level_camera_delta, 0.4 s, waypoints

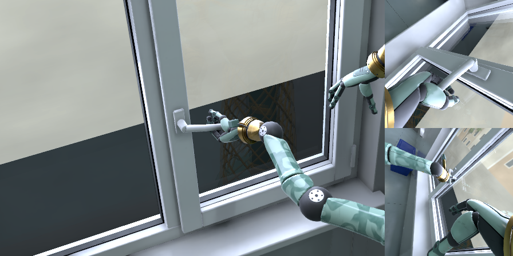R 306 833 1198, 0 100 0, -91 0 41, 81, tips 13 -10 103, 18 89 104, 3 90 105. L -30 880 1277, -49 -27 83, 39 -92 -7, 1, tips 18 -32 105, 17 -53 104, 4 -39 101. Camera 1944, -5 58 81, 100 9 0

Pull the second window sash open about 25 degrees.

R501500499500500500500 L501471498510495481499t499500500i500511497m500503499
